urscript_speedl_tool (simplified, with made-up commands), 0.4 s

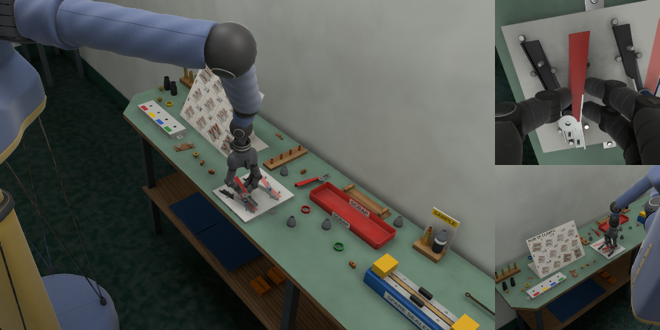R 13 1107 1250, 5 100 2, 91 -5 42, 10, tips 0 -17 176, 15 16 178, -15 15 178. Base. Camera 1163, 2 63 78, 100 -2 0

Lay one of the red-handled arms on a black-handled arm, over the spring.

speedl(in_tool([0.000, -0.001, 0.016, 0.01, 0.01, -0.01]), a=5)
rq_move(255)
set_thumb([0.000, 0.000, 0.000])
set_index([0.000, 0.000, 0.000])
set_middle([0.000, 0.000, 0.000])
set_base([0.000, 0.000, 0.000])
